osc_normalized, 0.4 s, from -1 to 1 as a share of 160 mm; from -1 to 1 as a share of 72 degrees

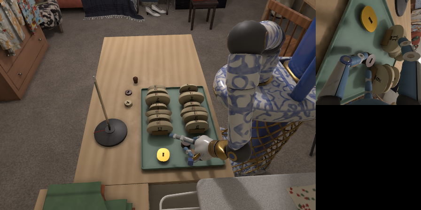R 381 253 48, 49 -51 -71, -8 -84 54, 84, tips 0 -10 147, 71 41 147, -50 29 147. Base. Camera 524 681 803, -4 -66 -75, -100 7 0

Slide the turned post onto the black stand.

[0.044, -0.104, -0.087, 0.000, 0.000, 0.000, -0.17, 0.000, 0.000, 0.000, 0.000, 0.000, 0.000, 0.000, 0.000, 0.000, 0.000, 0.000, 0.000]
